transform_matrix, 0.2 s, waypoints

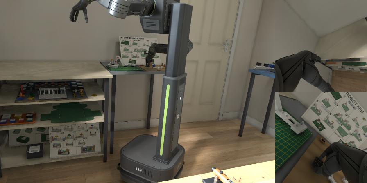R 306 -387 833, 1 -1 -100, 72 -69 2, 13, tips 12 20 105, 13 53 106, 6 37 53, -8 34 48, -18 34 43. L 379 402 1195, 0 0 -100, -100 0 0, 81, tips 13 10 103, 18 -89 104, 3 -90 105, -11 -90 102, -24 -88 86. Base. Camera -635 1472 1205, 46 -84 -29, -86 -50 6
right matrix: 0.694 0.719 0.012 0.306 0.720 -0.694 -0.012 -0.387 -0.001 0.017 -1.000 0.833; gripper: 0.013; thumb: 0.012 0.020 0.105; index: 0.013 0.053 0.106; middle: 0.006 0.037 0.053; ring: -0.008 0.034 0.048; little: -0.018 0.034 0.043
left matrix: -0.001 -1.000 -0.001 0.379 -1.000 0.001 -0.002 0.402 0.002 0.001 -1.000 1.195; gripper: 0.081; thumb: 0.013 0.010 0.103; index: 0.018 -0.089 0.104; middle: 0.003 -0.090 0.105; ring: -0.011 -0.090 0.102; little: -0.024 -0.088 0.086
base: 0.000 0.000 0.000

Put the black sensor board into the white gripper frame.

right matrix: 0.694 0.720 0.019 0.332 0.720 -0.694 -0.005 -0.371 0.010 0.017 -1.000 0.869; gripper: 0.000; thumb: 0.013 0.036 0.101; index: 0.015 0.038 0.101; ring: -0.008 0.035 0.048
left matrix: -0.002 -1.000 0.000 0.380 -1.000 0.002 -0.001 0.402 0.001 0.000 -1.000 1.195
base: 0.000 0.000 -0.001
